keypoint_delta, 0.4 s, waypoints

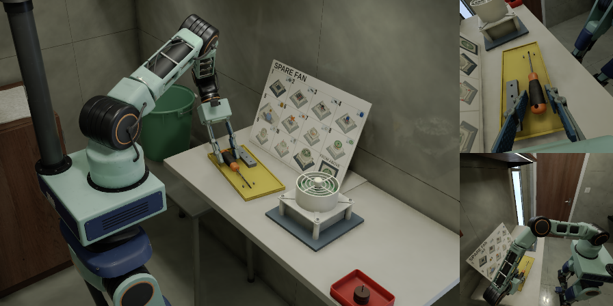R -10 918 1433, 29 76 -59, -90 0 -44, 45. Base. Camera 955, 0 54 84, 100 0 0

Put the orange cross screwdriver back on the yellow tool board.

R499498499505500504498500500 B500500500
